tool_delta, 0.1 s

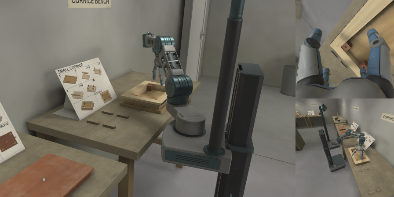R 153 484 1784, 35 92 16, -87 26 41, 160, tips 0 -94 157, 93 0 158, 0 93 157, -94 0 157. Base. Camera 642, 2 34 94, 100 -5 0

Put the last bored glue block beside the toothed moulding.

R546487470491510499500t500501500i500500500m500500500r500500500 B500500500
